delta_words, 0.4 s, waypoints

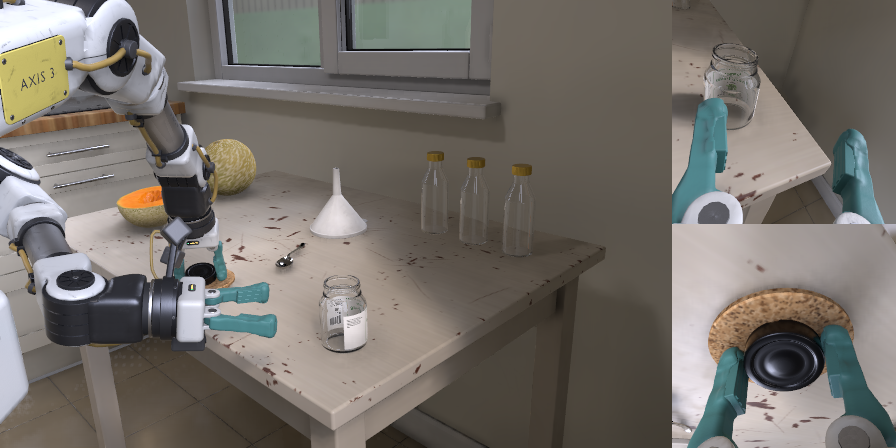R -231 362 874, -4 96 29, -99 0 -13, 49. L -95 295 601, 97 14 20, 20 -1 -98, 72. Camera 384, -1 31 95, 100 4 0

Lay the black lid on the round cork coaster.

R right 1 tipaway 0 open 13 L right 0 tipaway 0
